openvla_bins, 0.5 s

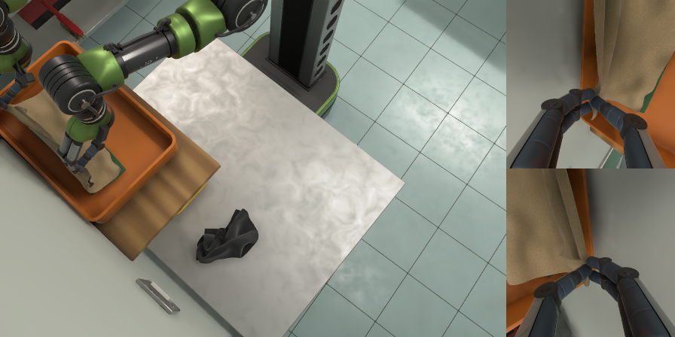R -534 -146 946, -44 67 60, -53 34 -78, 0, tips 0 -7 145, 12 3 147, -12 3 146. L -359 -10 914, -44 67 60, 52 -35 78, 0, tips 0 8 145, 12 -3 147, -12 -4 146. Base. Camera 2141, 0 -28 -96

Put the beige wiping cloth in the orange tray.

141 118 147 128 128 128 0 128 128 128 128 128 128 128 128 128 138 122 148 128 128 128 0 128 128 128 128 128 128 128 128 128 128 128 128
